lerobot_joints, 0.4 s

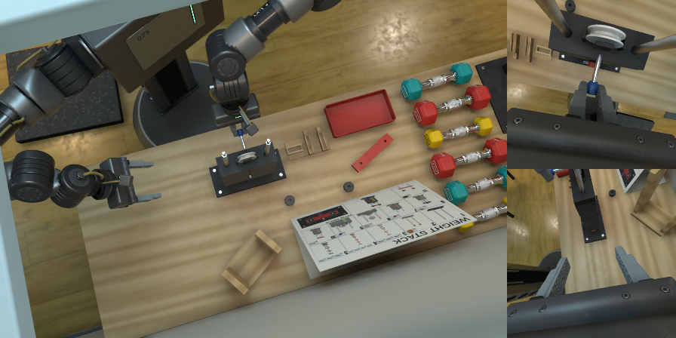R joints 134 77 -110 140 -55 22 -78, 389 -274 286, 26 59 -77, 91 -41 0, 72. L joints 128 1 -104 118 -61 13 5, 424 -16 247, 22 -10 -97, -41 -91 0, 16. Torso joints 698. Base. Camera 675 -189 1311, -14 12 -98, 65 76 0
{"right_j1.pos": 134.1, "right_j2.pos": 76.7, "right_j3.pos": -109.9, "right_j4.pos": 140.3, "right_j5.pos": -54.6, "right_j6.pos": 21.5, "right_j7.pos": -78.1, "right_grip.pos": 65, "left_j1.pos": 127.6, "left_j2.pos": 0.9, "left_j3.pos": -104.1, "left_j4.pos": 117.6, "left_j5.pos": -61.0, "left_j6.pos": 13.2, "left_j7.pos": 4.6, "left_grip.pos": 14, "t1.pos": 697.5, "forward.pos": 0.0, "left.pos": 0.0, "turn_left.pos": 0.0}

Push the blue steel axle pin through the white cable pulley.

{"right_j1.pos": 134.1, "right_j2.pos": 76.8, "right_j3.pos": -109.9, "right_j4.pos": 140.3, "right_j5.pos": -54.7, "right_j6.pos": 21.6, "right_j7.pos": -78.1, "right_grip.pos": 65, "left_j1.pos": 127.5, "left_j2.pos": 0.3, "left_j3.pos": -104.5, "left_j4.pos": 116.5, "left_j5.pos": -61.2, "left_j6.pos": 13.3, "left_j7.pos": 3.8, "left_grip.pos": 0, "t1.pos": 697.5, "forward.pos": 0.0, "left.pos": 0.0, "turn_left.pos": 0.0}
